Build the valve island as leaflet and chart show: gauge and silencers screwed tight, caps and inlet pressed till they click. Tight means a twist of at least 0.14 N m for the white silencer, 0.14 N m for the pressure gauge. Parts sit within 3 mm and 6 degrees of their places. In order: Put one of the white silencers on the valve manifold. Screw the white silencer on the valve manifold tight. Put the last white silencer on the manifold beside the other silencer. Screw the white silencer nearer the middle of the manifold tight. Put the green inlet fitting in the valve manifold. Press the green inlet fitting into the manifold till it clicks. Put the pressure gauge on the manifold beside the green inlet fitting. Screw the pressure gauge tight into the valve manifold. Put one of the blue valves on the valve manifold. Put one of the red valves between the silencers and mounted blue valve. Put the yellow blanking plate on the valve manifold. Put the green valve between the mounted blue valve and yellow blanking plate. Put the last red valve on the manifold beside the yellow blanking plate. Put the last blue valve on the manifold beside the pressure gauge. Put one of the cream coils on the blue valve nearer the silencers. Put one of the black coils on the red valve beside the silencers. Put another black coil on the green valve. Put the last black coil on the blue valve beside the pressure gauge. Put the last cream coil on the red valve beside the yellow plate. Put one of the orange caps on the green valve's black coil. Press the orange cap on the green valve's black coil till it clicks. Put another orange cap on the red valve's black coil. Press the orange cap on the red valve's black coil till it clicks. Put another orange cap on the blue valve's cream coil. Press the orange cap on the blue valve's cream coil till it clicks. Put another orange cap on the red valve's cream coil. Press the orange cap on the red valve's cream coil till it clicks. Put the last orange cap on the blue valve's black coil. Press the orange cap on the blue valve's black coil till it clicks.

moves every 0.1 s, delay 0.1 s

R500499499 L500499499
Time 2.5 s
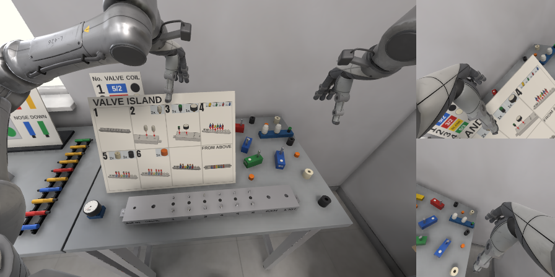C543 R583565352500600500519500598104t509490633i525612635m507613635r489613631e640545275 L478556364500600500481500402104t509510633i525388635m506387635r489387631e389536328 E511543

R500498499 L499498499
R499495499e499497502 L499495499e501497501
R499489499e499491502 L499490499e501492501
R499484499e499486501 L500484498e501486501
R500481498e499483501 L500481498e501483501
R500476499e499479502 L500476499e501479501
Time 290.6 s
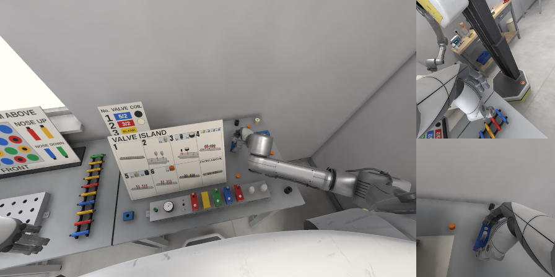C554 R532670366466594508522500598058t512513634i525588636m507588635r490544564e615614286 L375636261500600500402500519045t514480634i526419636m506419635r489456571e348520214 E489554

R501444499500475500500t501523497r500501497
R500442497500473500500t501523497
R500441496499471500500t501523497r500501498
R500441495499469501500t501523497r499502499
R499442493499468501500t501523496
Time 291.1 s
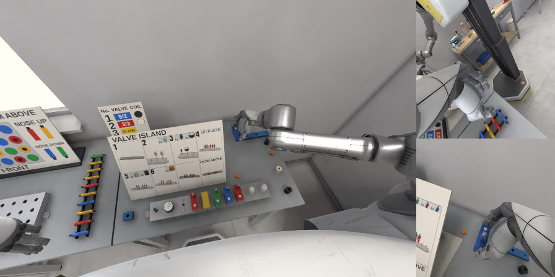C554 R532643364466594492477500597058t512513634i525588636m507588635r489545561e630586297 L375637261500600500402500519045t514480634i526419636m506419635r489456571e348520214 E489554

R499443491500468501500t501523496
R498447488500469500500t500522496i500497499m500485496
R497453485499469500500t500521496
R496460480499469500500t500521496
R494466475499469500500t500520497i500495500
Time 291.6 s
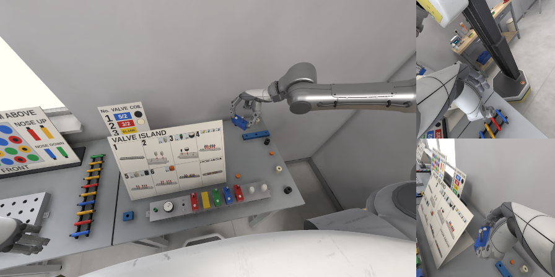C554 R531617358476594475429500571055t513516634i525583635m507590636r489547560e634551306 L375636261500600500402500519045t514480634i526419636m506419635r489456571e348520214 E489554

R492477468499466500500t500520497
R490488462499463501500t500520497
R486500457499462501500t500520497m499484497
R481509454499461500500t500520497e477518527
R474515455499461500500t500520497e469521534
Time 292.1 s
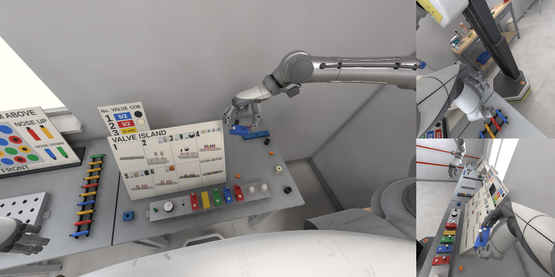C554 R527610342492594466403500524055t513516634i526583635m507590636r489547560e629544311 L375636261500600500402500519045t514480634i526419636m506419635r489456571e348520214 E489554

R468518457499461500500t499520497
R462519460499462500500t499520497
R459519462499462500500t499520497
R457519465500463500500t499520496i499496499
R456521466500463500500t499520496e425528534
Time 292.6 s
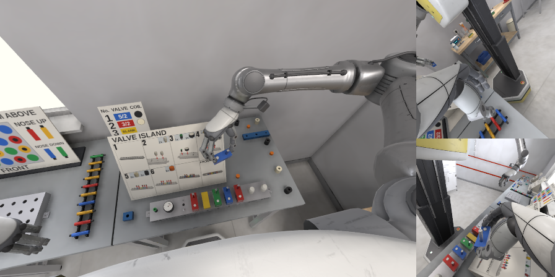C554 R509621319517593469413500451055t513516634i526583635m506590636r489547560e608557330 L375636261500600500402500519045t514480634i526419636m506419635r489456571e348520214 E489554

R457523468500464500500t499520497e419524528
R458525469501465500500t499520497
R460529471501467501500t499520497
R463533472500469501500t499520497
R468538475500471501500t498520497m501484497
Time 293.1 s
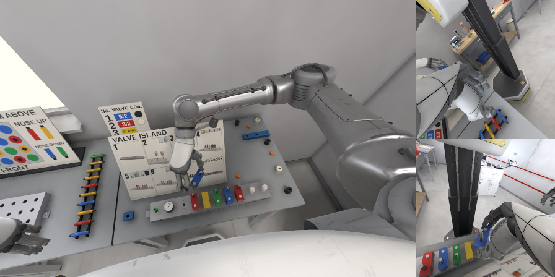C554 R488635305532593485458500409055t513516634i525584635m506590636r489547560e568571343 L376637261500600500402500519045t514480634i526419636m506419635r489456571e348520214 E489554

R473542478501472501500t498520497
R479546482501474501500t498520497
R485547486501476501500t498520497e450522482
R491542491501479501500t498520497
R496534495501483501500t498521497
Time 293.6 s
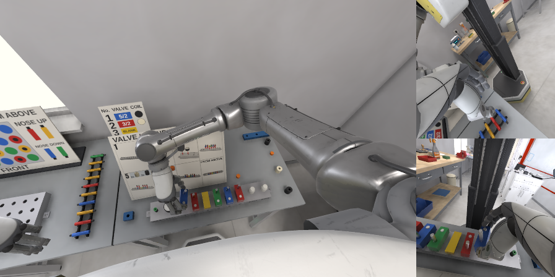C554 R476658297536593501504499400055t513516634i526583635m507590636r489547560e536585337 L376636261500600500402500519045t514480634i526419636m506419635r489456571e349520214 E489554

R500523497501489501500t498521497
R502514499501494501500t498521497
Rt498520497
R501501499t497520497
Rt497520497
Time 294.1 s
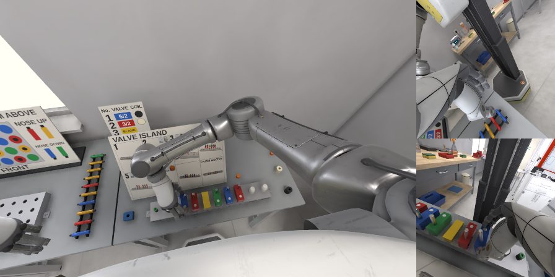C554 R475667297535594506518500402055t513516634i526583635m507590636r489547560e529590332 L376636261500600500402500519045t514480634i526419636m506419635r489456571e348520214 E489554

R501499499500500500500t497520497i500496500
R500498499t497521497
R498495499497501498500t497521497
R495492499495503496500t497520496
R496494500496502496500t497520496
Rt497520496
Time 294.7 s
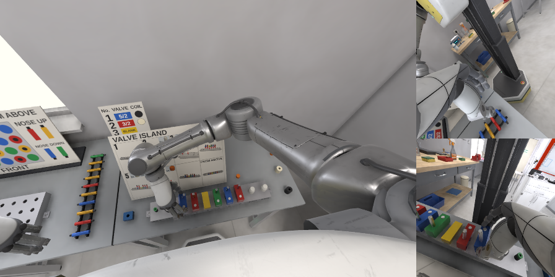C554 R474666296537593502516496401055t513516634i526583635m507590636r489547560e527590332 L376636261500600500402500519045t514480634i526419636m506419635r489456571e348520214 E489554

Rt497520496
Rt497520496
Rt497520496
Rt497520496
R502500499501500500500t497520496
R502501499504501501500t497520496
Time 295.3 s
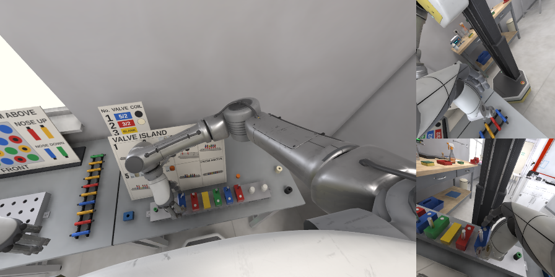C554 R473665296539592501516494401055t513516634i526583635m507590636r489547560e526590331 L376636261500600500402500519045t514480634i526419636m506419635r489456571e348520214 E489554

R503503499504501501500t497520497
R502504499t497520497
R502505499t497520497
R501505499t497520496
R501505499t497520496
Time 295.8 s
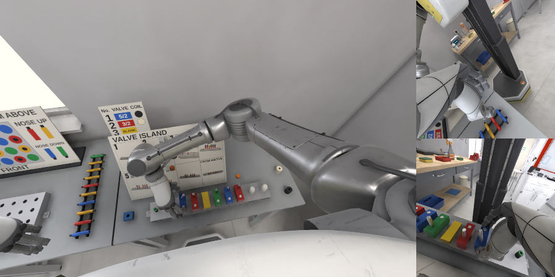C554 R474667296538592504515498401055t513516634i526583635m507590636r488547560e526590331 L376636261500600500402500519045t514480634i526419636m506419635r489456571e348520214 E489554

R501506499t497520496
R502507499t496520497m499484496
R502508499t497520497
R502509499t501521497i498494499m499487497
Rt501521497
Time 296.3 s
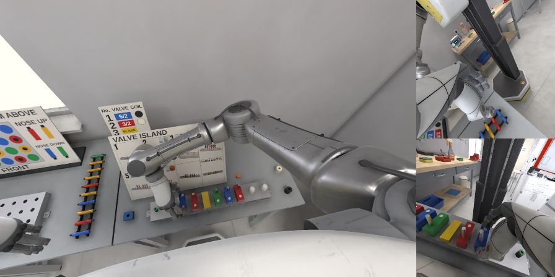C554 R473669297539592503515497401055t513515633i527583635m508590635r488547560e526591331 L376637261500600500402500519045t514480634i526419636m506419635r489456571e348520215 E489554

Rt501521497
Rt501521497i498494500
Rt501521497
R504506499t501521497
R504501499t501521497
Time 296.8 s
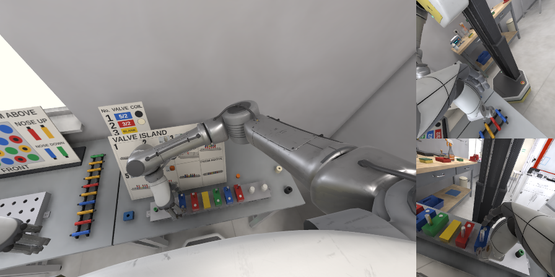C554 R473669297539592503515497401055t513515633i527583634m508590635r489547560e525592331 L376637261500600500402500519045t514480634i526419636m506419635r489456571e348520215 E489554

R503497499t501521497
R502493499t501521497
R502489499t501521497
R501488499t501521497
R501490499t501521497
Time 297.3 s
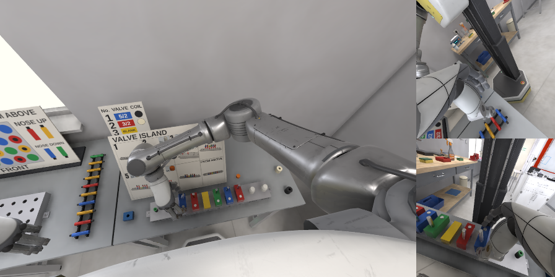C554 R474666296538592504515498401055t513515633i526583635m507590635r489547560e527590331 L376636261500600500402500519045t514480634i526419636m506419635r489456571e349519214 E489554

Rt501521497
Rt501521497
Rt501520497
Rt501520497
R501501499t500520497e496498500
R501505500500499501500t500521497
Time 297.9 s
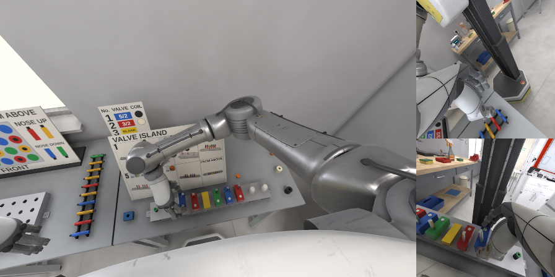C554 R474664296538592504515498401055t513515634i526583635m507590635r488547560e527589332 L376636261500600500402500519045t514480634i526419636m506419635r489456571e349520214 E489554

R501508500t500521497
R502507500t500521497m500486498
R502505499t500520497
R501505499t500520497
R501506499t500520497
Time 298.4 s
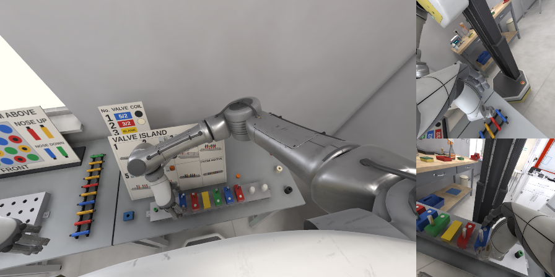C554 R474667297537593504516498401055t513516634i526583635m507590636r489547560e527590332 L376636261500600500402500519045t514480634i526419636m506419635r489456571e349519214 E489554

R501506499t500520497
R502508499t500520497
R502509499t500520497
Rt501521497
R503509500t501521497
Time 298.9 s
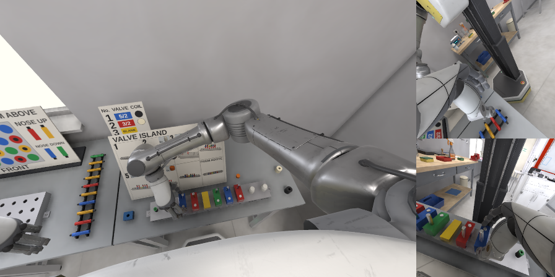C554 R473668297538592504516497401055t513515634i527583634m508590636r489547560e526591331 L376636261500600500402500519045t514480634i526419636m506419635r489456571e348520214 E489554

Rt501521497
R503509499t501521497
Rt501521497
R503506499t501521497
R503502499t501521497
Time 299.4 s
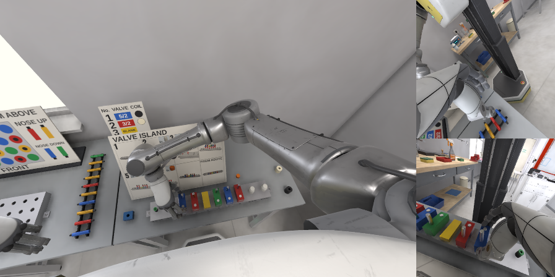C554 R473668297538592503516497401055t513515634i527583634m508590636r489547560e525591331 L376636261500600500402500519045t514480634i526419636m506419635r489456571e348520215 E489554

R503498499t501521497
R503494499t501521497
R502490499t501521497
R502487499t501521497
R501490499t501520497
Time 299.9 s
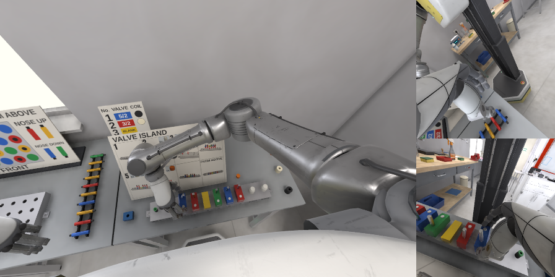C554 R474666297538593504516498401055t513516634i526583635m507590636r489547560e527590332 L376636261500600500402500519045t514480634i526419636m506419635r489456571e349519214 E489554

R501495499t501520497
Rt501520497
Rt501520497
Rt501520497
R502501499t500520497
R502505499499500501500t500520497
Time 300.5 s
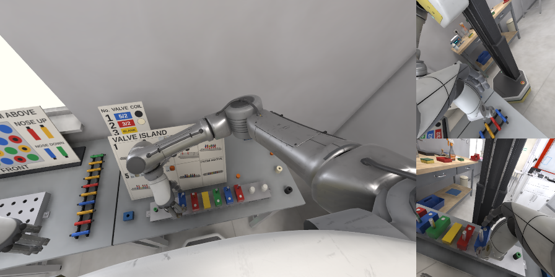C554 R474664297537593504516498401055t513516634i526583635m507591636r489547560e527589332 L376636261500600500402500519045t514480634i526419636m506419635r489456571e349519214 E489554

R502507499t500520497
R502506499t500520497
R501505499t500520497
R501505499t500520497
R501506499t500520497
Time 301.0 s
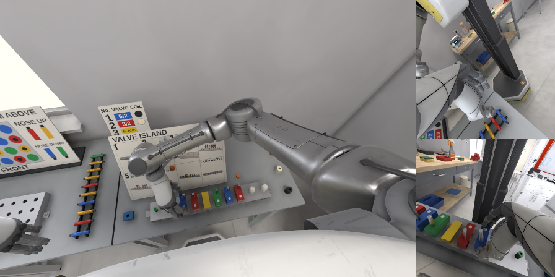C554 R474667297537593503516497401055t513516634i526583635m507591636r489547560e527591332 L376636261500600500402500519045t514480634i526419636m506419635r489456571e349519214 E489554

R502506499t500520497
R502507499t500520497
R502509500t500521497
R502509500t501521497
Rt501521497
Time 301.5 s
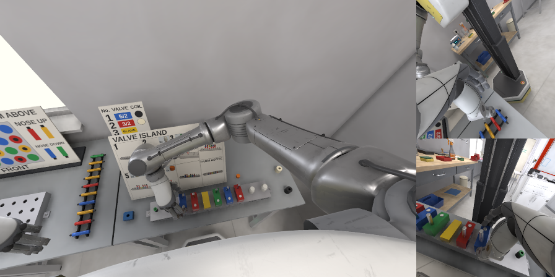C554 R474668297537593503516497401055t513515634i527583635m508590636r489547560e527592331 L376636261500600500402500519045t514480634i526419636m506419635r489456571e348520214 E489554

Rt501521497
Rt501521497
Rt501521497
R503506499t501521497
R503502499t501521497
R503498499t501521497
R502494499t501521497e500493503
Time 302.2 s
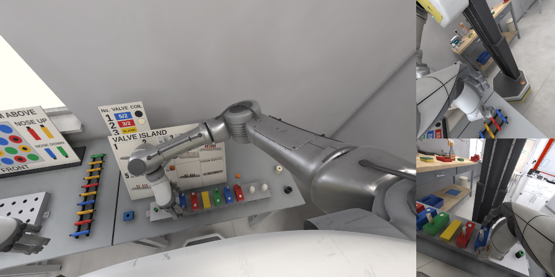C554 R474668297537593502516496401055t513515634i527584635m507590636r489547560e527592331 L376636261500600500402500519045t514480634i526419636m506419635r489456571e348520214 E489554

R501490499t501521497
R501488499t501521497
R501490499t501521497
Rt501520497
Rt501520497
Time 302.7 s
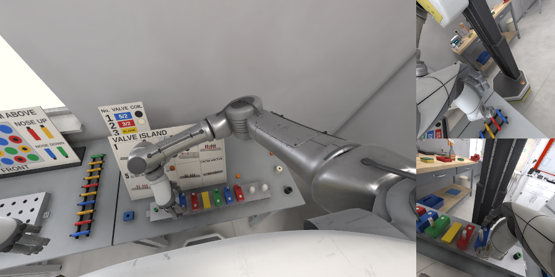C554 R474664297537593503516497401055t513516634i526584635m507591636r489547560e527589333 L376636261500600500402500519045t514480634i526419636m506419635r489456571e349520214 E489554

Rt501520497
R501499499t501520497
R501502499t501520497
R500506499498501500500t500520497
R499509499497501500500t500520497
R500507499t500520497
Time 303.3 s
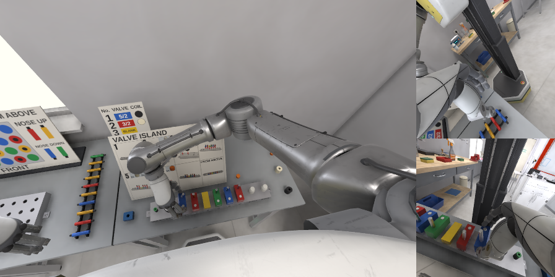C554 R474665297537593502515496401055t513516634i526583635m507591636r488547560e527590332 L376636261500600500402500519045t514480634i526419636m506419635r489456571e349520214 E489554

R501506499t500520497
R501505499t500520497
R501505499t500520497
R501507499t500520496
R502509499t500521497
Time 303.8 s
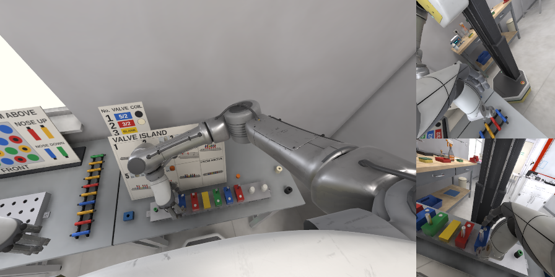C554 R473668297537593500515494401055t513516634i526584635m507590636r488547560e526592331 L376637261500600500402500519045t514480634i526419636m506419635r489456571e348520214 E489554

R502510499t501521497
R503511500t501521497
Rt501521497
Rt501521497
Rt501521497
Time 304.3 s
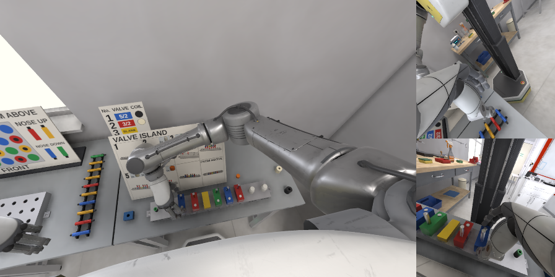C554 R472669297538593499515493401055t513515634i527584634m507590636r488547560e525592330 L376637261500600500402500519045t514480634i526419636m506419635r489456571e348520215 E489554

Rt501521497
R505507500t501521497
R505503500t501521497
R505498500t501521497
R504494499t501521497
R503491499t501521497
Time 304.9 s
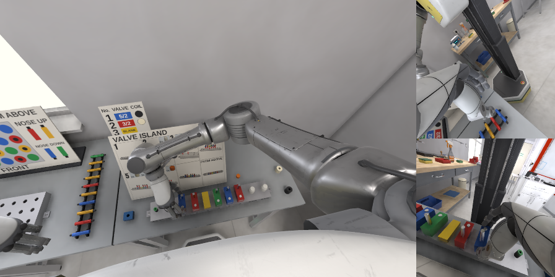C554 R473668297537593500515494401055t513516634i526584635m507590636r489547560e527592331 L376637261500600500402500519045t514480634i526419636m506419635r489456571e349520214 E489554

R502488499t501521497
R502490499t501521497
R501494499t501521497
R501498499t501521497
Rt501521497
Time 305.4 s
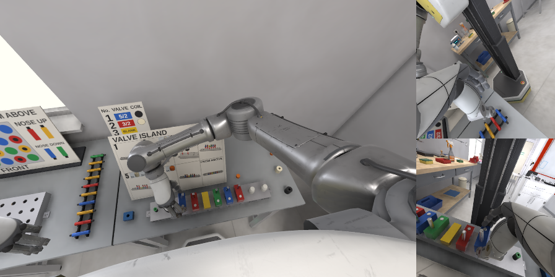C554 R473664297537593501515495401055t513516634i526583635m507590636r489547560e528590332 L376636261500600500402500519045t514480634i526419636m506419635r489456571e349520214 E489554

Rt501521497
Rt501521496
Rt501521496
R502499499t501521496
Rt501521497
Rt500520497
Rt500520497
Rt500521497
R501500498t500521497
R501504496503500499500t500521497
R501509495506499499500t500521497
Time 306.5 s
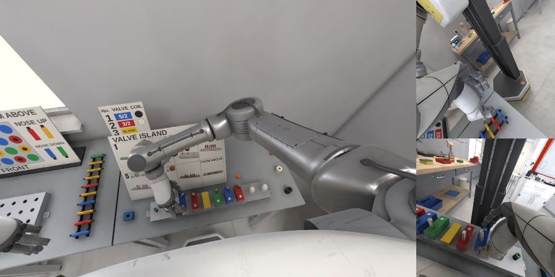C554 R474664296537593501515495401055t513516634i526584635m507590636r489547560e528590332 L376636261500600500402500519045t514480634i526419636m506419635r489456571e349520214 E489554

R501509496505499499500t500521496
R501506498t500521496
R501505499t500521496e496501498
R501505499t500520497e497500499
R502507500t500521497
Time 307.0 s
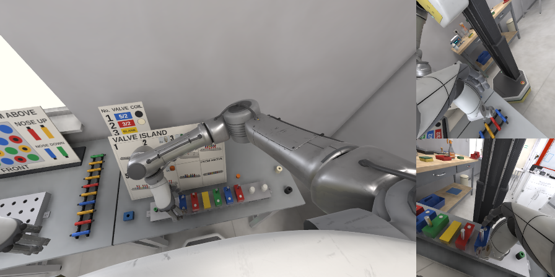C554 R474668295539592506516500401055t513516634i526584635m507590636r489547560e526591331 L376637261500600500402500519045t514480634i526419636m506419635r489456571e349520214 E489554

R502509500t500521497
R502511500t501521497
R503512500t501521497
Rt501521497
Rt501521497
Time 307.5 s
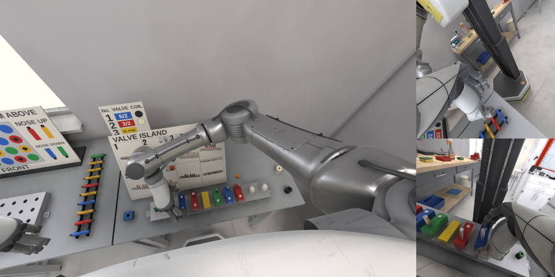C554 R473669296539592505516499401055t513515634i527584634m508590636r489547560e524591331 L376637261500600500402500519045t514480634i526419636m506419635r489456571e348520215 E489554

Rt501521497
Rt501521497
R504510500t501521497
R504506500t501521497
R504502501t501521497
R503498501t501521497
R503494501t501521497
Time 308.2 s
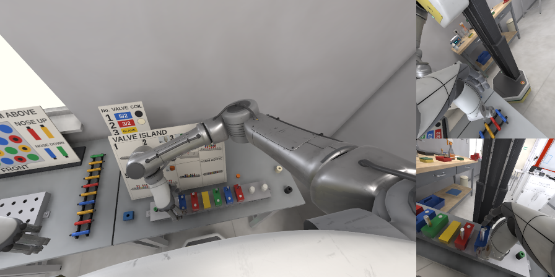C554 R473668296539592505516499401055t513515634i527584634m507590636r489547560e525591331 L376636261500600500402500519045t514480634i526419636m506419635r489456571e348520214 E489554

R502490500t501521497
R501488499t501521497
R501492499t501521497
Rt501521497
Rt501521497
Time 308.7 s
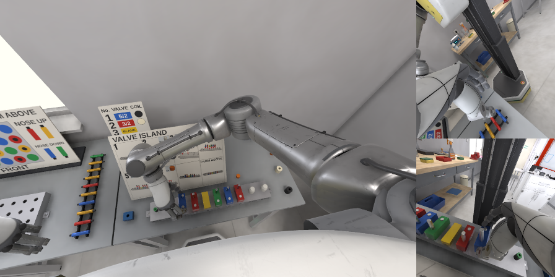C554 R474665296538592506516500401055t513515634i526584635m507590636r489547560e526589332 L376636261500600500402500519045t514480634i526419636m506419635r489456571e349519214 E489554

Rt501521497
Rt501521497
R501502502499500501500t501521497
R500504504498500501500t501521497
R500505504498500500500t500521497
R500505501t500521496
R501505499t500521496
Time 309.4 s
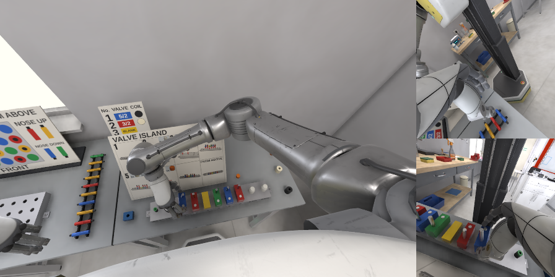C554 R473666297538592504516498401055t513515634i526584635m507590636r489547560e526590332 L376636261500600500402500519045t514480634i526419636m506419635r489456571e349519214 E489554

R501505499t500521496
R501505499t500521497
R501506499t500521497
R502508499t500521497
R502509499t500521496
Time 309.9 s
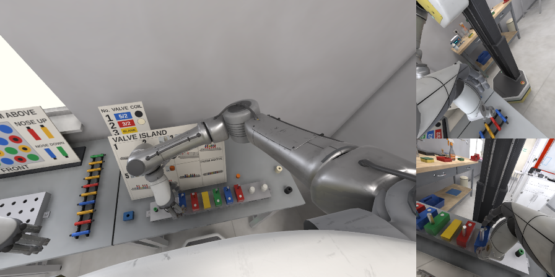C554 R473668297538592504516497401055t513515634i526584635m507590636r489547560e525591331 L376636261500600500402500519045t514480634i526419636m506419635r489456571e348520214 E489554

Rt501521497
Rt501522497
Rt501522497
Rt501522497
Rt501522497
R504502500t501522497
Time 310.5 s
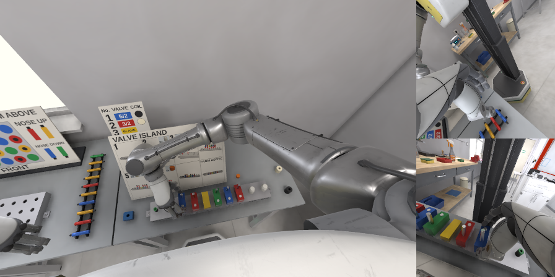C554 R473669297539592502516496401055t513515634i527583634m508590636r489547560e525591330 L376636261500600500402500519045t514480634i526419636m506419635r489456571e348520214 E489554

R504497500t501522497
R503495499501500499500t501522497
R501495498499500495500t501521497
R501496498498500492500t501521497
R501499499498501491500t501521497
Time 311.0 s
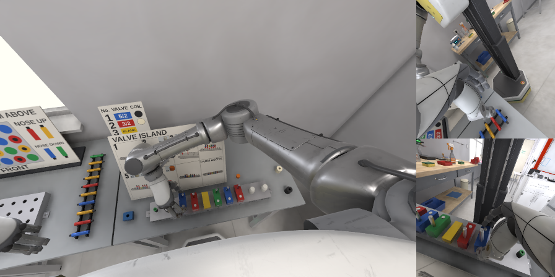C554 R473667297543590502516495401055t513515634i526583635m507590636r488547560e524591330 L376636261500600500402500519045t514480634i526419636m506419635r489456571e348519214 E489554

R501500499498501492500t501521497
R501501499498500493500t501521497
Rt501521497
R501499499500500499500t501521497
Rt500521497
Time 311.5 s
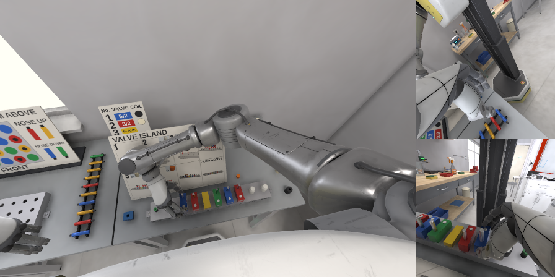C554 R474667297552585499514490402055t513515634i526583635m507590636r489547560e519592327 L376636261500600500402500519045t514480634i526419636m506419635r489456571e349519214 E489554

Rt500521497
R501500499t500521497
R500501498500500498500t500521497e491498496
R499501497500500496500t500521497
R499501498t500521497
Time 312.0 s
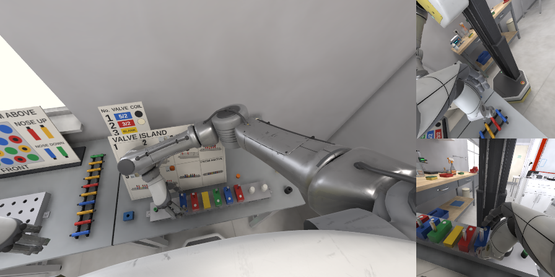C554 R474668296554584499514490401055t513515634i526583635m507590636r489547560e518592327 L376636261500600500402500519045t514480634i526419636m506419635r489456571e348520214 E489554

R500502499t500521497
R501503499t500521497
R502505499t500521497
R501506499t500521497
R501506499t499521497
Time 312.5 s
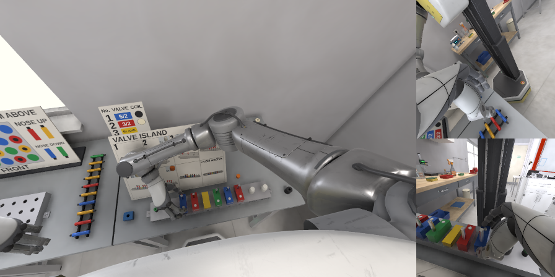C554 R474670296555583499513489401055t513515634i526583635m507590636r489547560e516593325 L376636261500600500402500519045t514480634i526419636m506419635r489456571e349520214 E489554

R501504499t499521497
R501503499t499521497
Rt499521496
Rt499521496
Rt499521496
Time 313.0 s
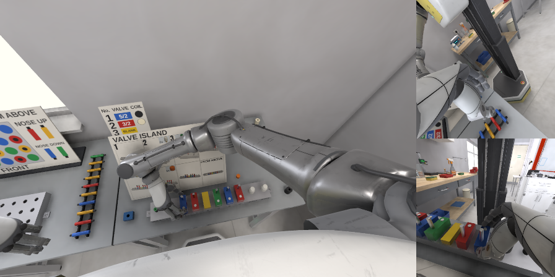C554 R473672296555583499514489401055t513515634i526583635m507590636r489547560e515594324 L376637261500600500402500519045t514480634i526419636m506419635r489456571e349520214 E489554

Rt499521497
R502500499t499516498i499495500m500490498
Rt500505500i500498500m500496500
R502500500500499500500t500499500i500501500m500501500
hold
R502499500t500499500i500502500m500501500
R502495500t500499500i500502500
R503490500t500497500i500504500m500502500
R506482500501501501500t499495500i500508500m500505499r500499503
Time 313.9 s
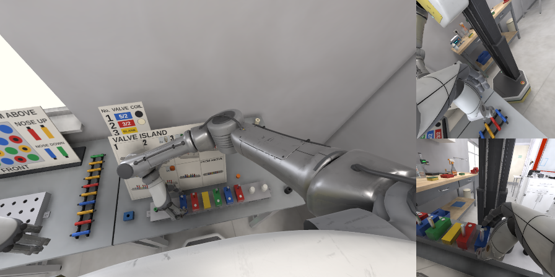C554 R474671297556583499514489402059t512513634i526585635m507593636r489547560e515594324 L376637261500600500402500519045t514480634i526419636m506419635r489456571e349520214 E489554

R511476502500501503500r500499506
R523472506500500504500m500501499
R536472510500500505500t500499500m500498500r500499506e541480527
R546478513500501505500i499501500m500497500r501499505e551481526
R552484516499501506500r501498504e557485521
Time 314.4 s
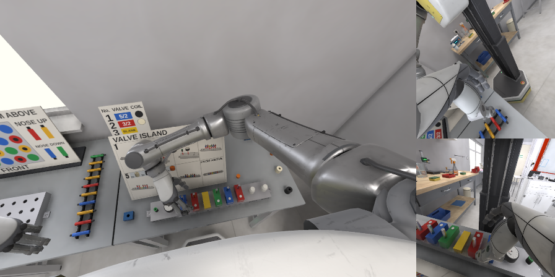C554 R482660299551586500515491401070t512508634i526593635m507596635r489545567e528587334 L376637261500600500402500519045t514480634i526419636m506419635r489456571e349520214 E489554

R555490518499501506500e560487516
R555494519499501506500m500499500r500499501e561487511
R555497519500501507500r500500501e562487506
R555497519500500507500
R556498519500500508500
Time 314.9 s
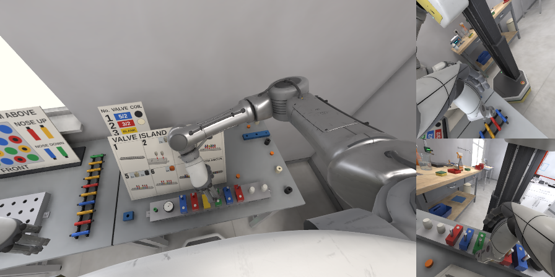C554 R508655308540592499514493401069t512508634i525593635m507594635r489543571e560579341 L376636261500600500402500519045t514480634i526419636m506419635r489456571e348520214 E489554

R556499519500500508500
R556500520500501508500
R555500520500501508500
R555501519500500508500
R554502520500500507500e547481481
